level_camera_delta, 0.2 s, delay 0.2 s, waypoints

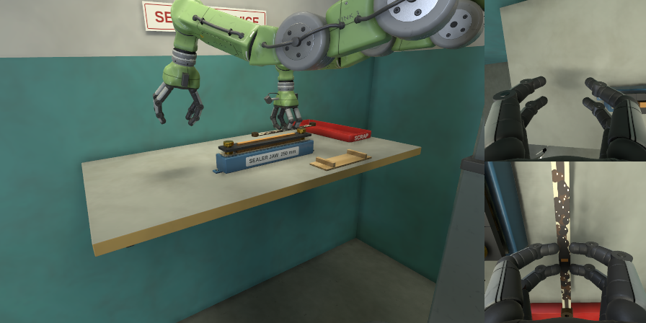R 156 231 1046, 0 100 0, -52 0 86, 12, tips 18 -15 130, 18 13 130, -18 13 131, -18 -15 131. L -188 123 779, -27 94 19, 90 18 40, 60, tips 18 38 147, 18 -38 146, -18 -38 147, -18 38 146. Base. Camera 288, -1 32 95, 100 4 0

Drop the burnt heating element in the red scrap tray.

R500499500500500500488t500507496i500488493m500488493r500514492 L500500498t500500500i500500500m500500500r500500500 B500500500
